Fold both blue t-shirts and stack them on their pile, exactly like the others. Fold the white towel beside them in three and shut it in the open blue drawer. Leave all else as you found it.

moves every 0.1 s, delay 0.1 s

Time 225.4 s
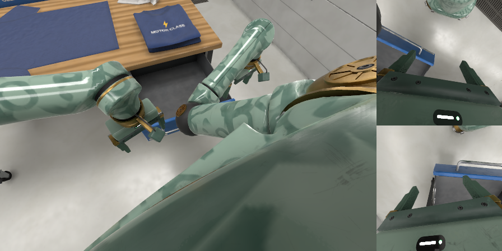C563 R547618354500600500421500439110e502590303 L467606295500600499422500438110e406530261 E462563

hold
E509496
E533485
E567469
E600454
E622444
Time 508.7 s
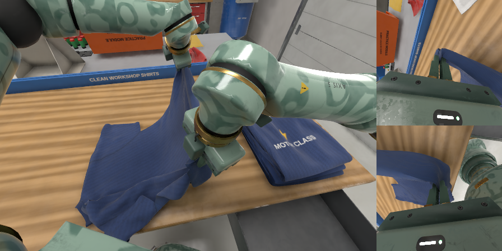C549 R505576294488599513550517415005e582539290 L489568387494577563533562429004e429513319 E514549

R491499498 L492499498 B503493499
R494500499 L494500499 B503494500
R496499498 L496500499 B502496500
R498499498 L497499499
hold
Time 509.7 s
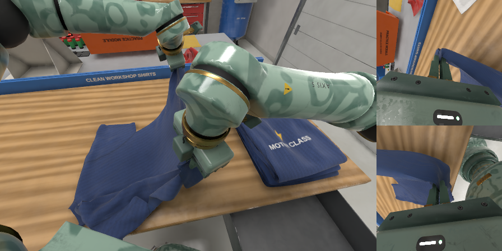C549 R501576294488598513550517415005e577539292 L485568386494577563533561428004e425513319 E514549

hold
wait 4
R501510498 L503512499500500501500
R502521496 L506524499
R503525496 L508530499499499501500
R502524496 L507529498499499501500
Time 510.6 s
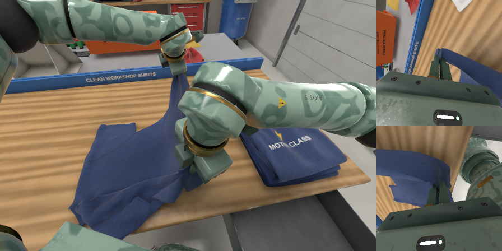C549 R501582293488598513550517415005e578542291 L486575386493577563533561428004e426515320 E514549

R502524495 L506529498500499502500
R502524495 L507529497
R502525496 L507529498499500501500
R502525496500500500500 L507529498499499501500
R502524495 L507529498499499502500
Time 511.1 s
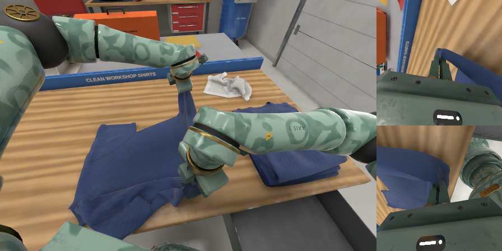C549 R502596291488598513550517415005e580551290 L490591385490578561533561428004e432523322 E514549

R502524495 L507528498
R503522497501500500500 L507527499499499502500
R503519499 L507526501498499503500
R503518499 L507524501498499503500
R503518500 L507524501499499503500
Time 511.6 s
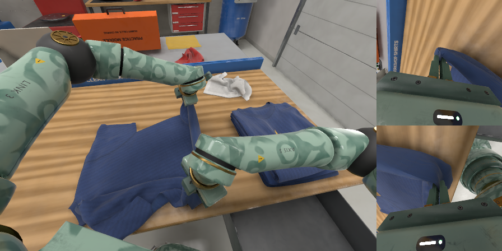C549 R504608290488598514551518416005e582558287 L494607385485580559531560426004e441532324 E514549

R502519500 L507524501499499503500
R502519500e503507497 L507524501498499503500
R503519499e503502498 L507525501498499503500
R503517500e503502498 L506523501499499503500
R502510499e502503498 L504513501
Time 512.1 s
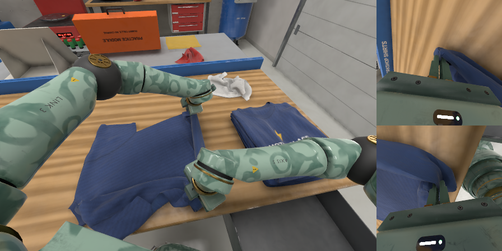C549 R505619291488598514551518416005e583562285 L498620385480581555530559425004e451542323 E514549

L501504500
hold
hold
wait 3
E506500
E527500
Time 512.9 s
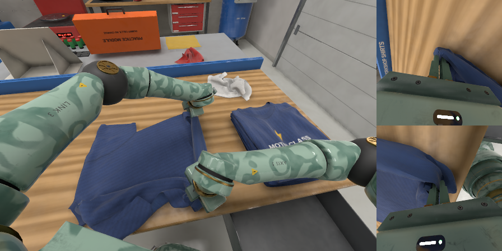C549 R506620291488598514551518416005e584563285 L498622385479581555530559425004e454545323 E514549

E558500
E586500
E597500
E586500
E556500
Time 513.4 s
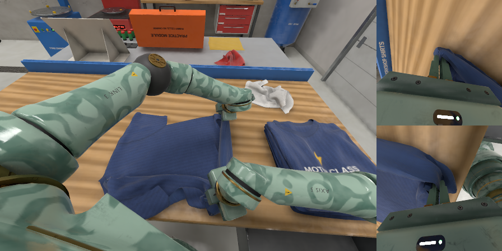C549 R523620286493598517523518404005e596563257 L544622378496581559506559420004e483545332 E532549

hold
hold
hold
hold
hold
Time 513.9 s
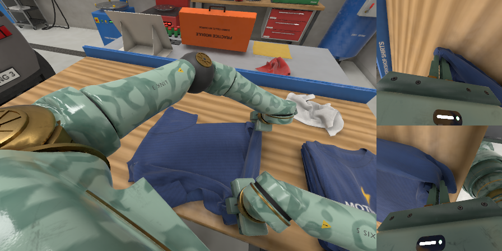C549 R533620280496598518504518402005e599563238 L572622367508581559490559420004e503545333 E543549

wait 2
R500500500499500500510
R500499500499500500515
hold
R499498500500500500510
hold
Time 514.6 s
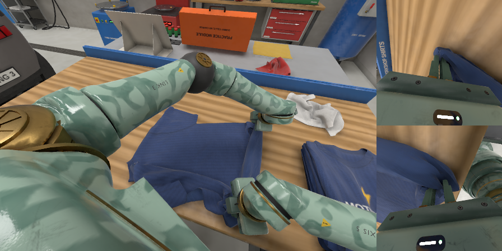C549 R533620280496599517504517402029e599563238 L572622367508581559490559420004e503545333 E543549

R500496499499500500504
R506486499498498500500
R512474499498495499504
R514469499498494499500
R514469498497494499504
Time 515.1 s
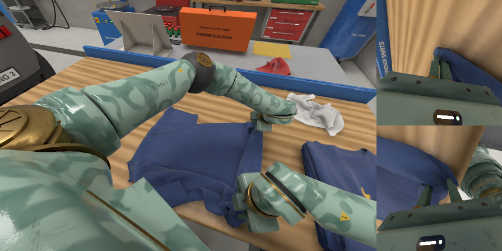C549 R537611280496599514510514402038e602556237 L572622367508581559490559420004e502545333 E543549

R514469498497494498500
R514469499497494498503
R515469499497495499500
R514471498497495499500
R508482499
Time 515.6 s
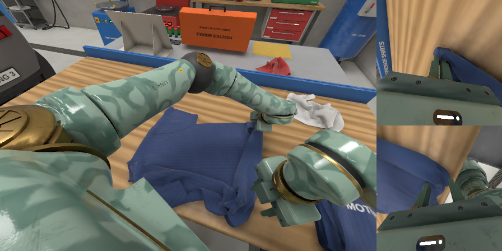C549 R544596279498600509520509402045e605545236 L572623367508581559490559420004e503545333 E543549

hold
hold
hold
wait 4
R497504502500492500500
R494508504499485499496
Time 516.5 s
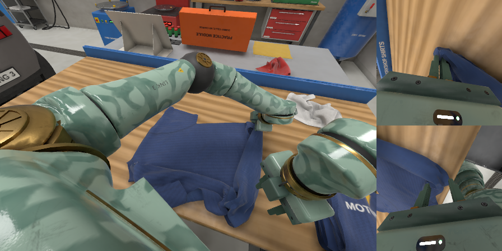C549 R545593279498600508521508403045e606541235 L572622367508581559490559420004e503545333 E543549

R493509505499483499500
R494509505500483500500
R494509504499483500500
R494509504499483499495
R493509505500482499500
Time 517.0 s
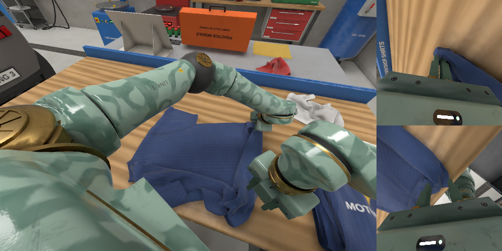C549 R542598282497600505550506413041e603541239 L572622367508581559490559420004e502545333 E543549

R493509505500482499500
R494509504499483499500
R494508505499483500496
R494508505499483500500
R494509505500483499500
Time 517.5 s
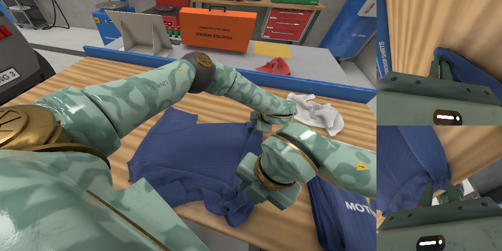C549 R538603285498600502578503437032e599541244 L572622367508581559490559420004e503545333 E543549

R494509504500483499500
R494509505499483500495
R494509505499483500500
R494508504499484499500
R496504502500490499500
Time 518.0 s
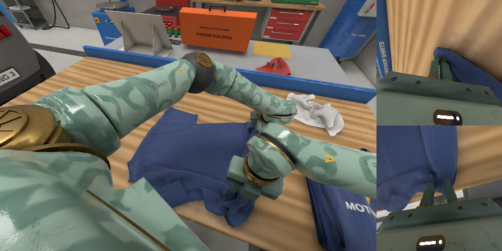C549 R536608287499600500592501462027e595541248 L572622367508581559490559420004e503545333 E543549

R498501501
hold
hold
R499506499
R498512499
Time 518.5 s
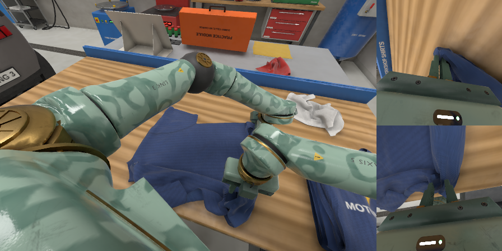C549 R534610288500600500595500470027e593541249 L572622367508581559490559420004e503545333 E543549

R497515499
R497515499
R497515499
R498513499
R499508499
